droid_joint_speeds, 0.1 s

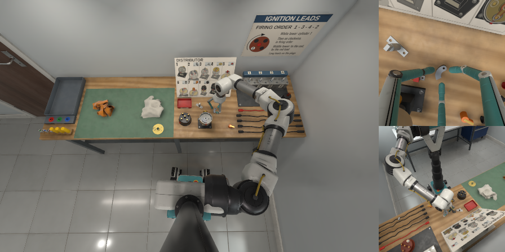R joints 89 30 -118 68 -80 63 -40, 609 -162 833, 0 0 -100, -25 -97 0, 39, tips 0 -26 200, 22 13 200, -23 13 199. Torso joints 421. Base. Camera 42 -4 1920, 36 3 -93, 6 -100 0

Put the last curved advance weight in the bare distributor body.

[-0.05, -0.05, -0.10, -0.07, 0.05, -0.11, -0.03, 0.78, 0.000, 0.000, 0.000, 0.000, 0.000, 0.000, 0.000, 0.000, 0.000, 0.013, 0.000, 0.000, 0.00]
